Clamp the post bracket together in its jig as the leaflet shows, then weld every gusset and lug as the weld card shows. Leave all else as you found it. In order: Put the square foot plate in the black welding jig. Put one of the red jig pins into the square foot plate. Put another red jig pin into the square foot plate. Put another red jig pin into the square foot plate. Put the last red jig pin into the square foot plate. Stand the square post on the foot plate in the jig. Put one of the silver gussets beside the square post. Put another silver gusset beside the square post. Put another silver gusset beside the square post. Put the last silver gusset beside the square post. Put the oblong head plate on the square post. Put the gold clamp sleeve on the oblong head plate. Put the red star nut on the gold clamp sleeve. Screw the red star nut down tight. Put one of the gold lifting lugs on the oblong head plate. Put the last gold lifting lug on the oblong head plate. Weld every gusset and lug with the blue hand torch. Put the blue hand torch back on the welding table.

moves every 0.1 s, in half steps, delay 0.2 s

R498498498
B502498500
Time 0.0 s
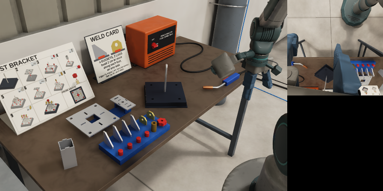C534 R597645464500600500412500452090e589509401

B508493500
R500498498 B517486500
B526478500
B534472500
R502498500 B540466500
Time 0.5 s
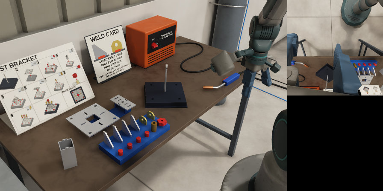C534 R598645469500600500412500452090e590509405

B545462500
B549458500
B552456499
B554455499
B554455500
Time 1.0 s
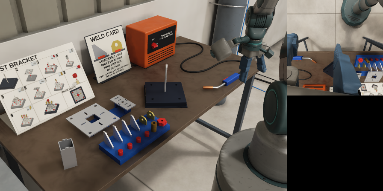C534 R604645498500600500412500452090e595509432

B552456500
B548459500
B543464500
B537469500
B530475500
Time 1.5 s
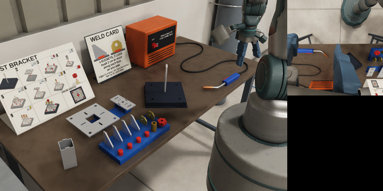C534 R611645533500600500412500452090e602509467

B522481500
B513489500
hold
hold
hold
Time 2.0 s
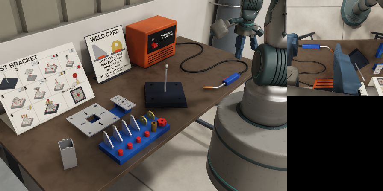C534 R614645548500600499412500452090e606509484

hold
hold
hold
hold
hold
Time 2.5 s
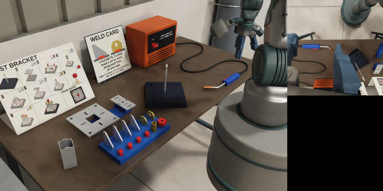C534 R614645548500600500412500452090e606509485

R500502498
R500512498e500516504
R498526498e500532502
R498538496e500544502
R498548496e500548506
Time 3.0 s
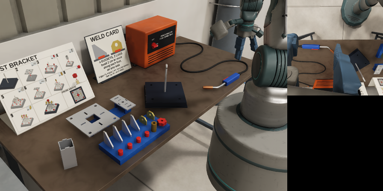C534 R614646548500600500412500452090e606510485

R500552496e501550510
R500546498e500548506
R500542498e500546504
R498538498e500544502
R498540496e500544502
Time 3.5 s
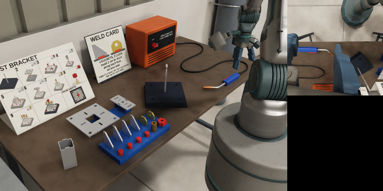C534 R614659548500600500412500452090e606522486

R498538498e500544502
R500540498e500544502
R500540498e500544502
R500542496e500546502
R498540496e500546502
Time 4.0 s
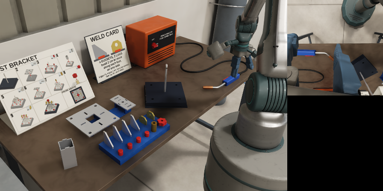C534 R614671548500600500412500452090e606533486

R498540498e500544502
R498534498e500542500
R500524498e498536494
R500510498e498522494
hold
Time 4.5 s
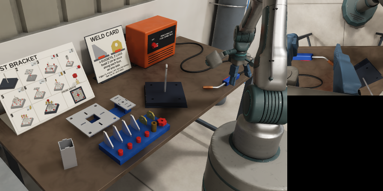C534 R614682548500600500412500452090e606544486

hold
hold
hold
R486498493500500500483
R469498488500498498500
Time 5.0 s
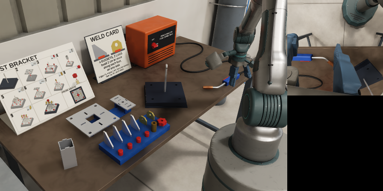C534 R614683548500600500412500452090e606547485

R441498480500496496500
R419498475500496494500
R402498470498496494500
R394496468498494496500
R390496465498494496500
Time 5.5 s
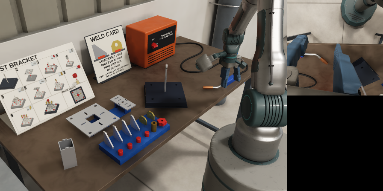C534 R600683544504600500413503450073e600546483

R390498465498494496500
R390498465498494494500
R390498465498494496500
R390498467500496496500
R390498467500496496500
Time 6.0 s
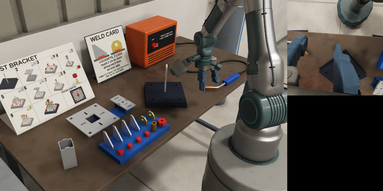C534 R572682536510599499416508446073e586545479

R390498467498494496500
R390498467498494496500
R390498467498494496500
R390498467498494496500
R390498467498496496500
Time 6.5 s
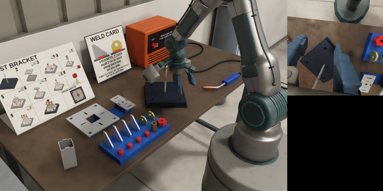C534 R543682528516599499420512442073e571547476

R390498467498496496500
R390498467498494496500
R392498467498494496500
R392498469500496496500
R392498469500496496500
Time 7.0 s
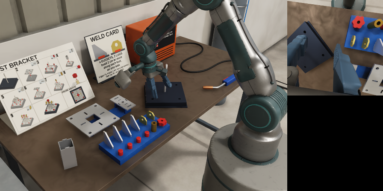C534 R517682520521598499423516438073e554553474

R392496469500494494500
R394496468498494494500
R394498468498496496500
R394498470500496496500
R394498470500496496500
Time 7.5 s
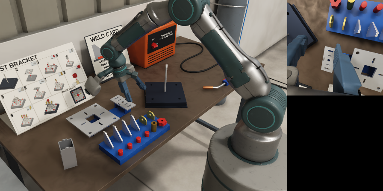C534 R486682511528596500427521435073e537564471

R392498467500494496500
R394498470500494496500
R398498470500496496500
R415504475500498496500
R437508482500498498500
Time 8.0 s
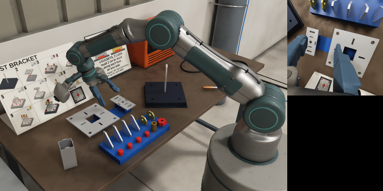C534 R457682503533594502431525432073e519582467

R465510490500498500500
R484508495500498500500
hold
hold
hold
